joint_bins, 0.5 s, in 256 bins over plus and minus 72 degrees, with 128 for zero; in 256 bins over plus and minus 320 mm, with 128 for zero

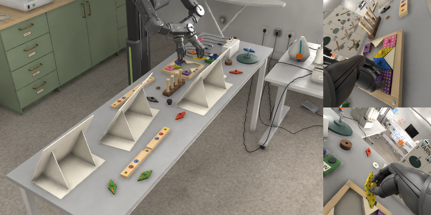R joints 64 39 -99 108 23 -68 88, 493 -110 112, 0 0 -100, 100 0 0, 8, tips 13 28 105, 20 50 105, 5 48 105, -8 35 51, -18 34 46. L joints 39 14 -95 102 9 -67 54, 326 -98 39, -1 8 -100, -71 70 6, 19, tips 13 -23 105, 20 -54 106, 5 -55 106, -8 -35 52, -18 -34 47. Torso joints 843. Base. Camera 1515 -2175 1249, -45 69 -56, 84 54 -1

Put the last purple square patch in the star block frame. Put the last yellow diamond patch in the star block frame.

128 128 128 128 128 128 128 0 128 128 128 128 128 128 128 128 128 128 128 128 128 128 128 132 136 131 144 130 124 130 76 128 130 128 128 126 128 128 126 128 128 128 128 128 128 128 128 128 128 128
